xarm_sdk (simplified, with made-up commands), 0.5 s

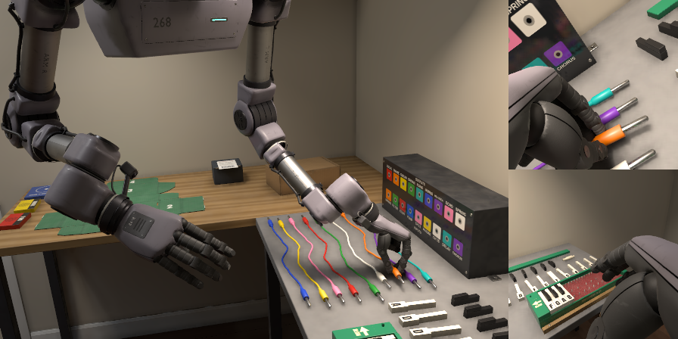R 257 -131 252, 10 66 -75, 97 8 21, 96, tips 15 -12 123, 26 105 124, 5 106 125, -16 106 122, -40 102 103. L 271 382 32, 8 -3 -100, -51 -86 -2, 6, tips 14 -36 124, 21 -57 127, 5 -56 125, -12 -42 56, -27 -39 52. Base. Camera 850 -471 596, -76 58 -29, 62 78 -6
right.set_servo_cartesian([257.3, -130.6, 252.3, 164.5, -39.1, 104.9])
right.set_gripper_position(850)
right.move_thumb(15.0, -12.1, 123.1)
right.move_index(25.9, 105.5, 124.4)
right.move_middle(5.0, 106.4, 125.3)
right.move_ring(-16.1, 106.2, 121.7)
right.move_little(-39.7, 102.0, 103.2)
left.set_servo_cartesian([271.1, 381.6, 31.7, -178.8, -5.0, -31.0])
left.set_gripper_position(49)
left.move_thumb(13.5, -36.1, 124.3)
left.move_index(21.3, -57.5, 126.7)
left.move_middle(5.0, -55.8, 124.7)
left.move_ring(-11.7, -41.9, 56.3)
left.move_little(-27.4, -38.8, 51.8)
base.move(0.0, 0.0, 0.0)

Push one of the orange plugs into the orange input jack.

right.set_servo_cartesian([257.1, -130.5, 252.1, 164.5, -39.1, 104.9])
right.move_thumb(15.0, -12.0, 123.1)
right.move_index(25.9, 105.4, 124.4)
right.move_middle(5.0, 106.3, 125.3)
right.move_ring(-16.1, 106.2, 121.8)
left.set_servo_cartesian([206.5, 430.2, 91.6, -179.1, -5.0, -11.0])
left.set_gripper_position(0)
left.move_thumb(20.0, -73.1, 106.0)
left.move_index(19.3, -33.6, 115.8)
left.move_middle(5.0, -39.8, 115.7)
left.move_ring(-11.7, -43.0, 55.9)
left.move_little(-27.5, -39.8, 50.5)
base.move(0.0, -0.1, 0.0)
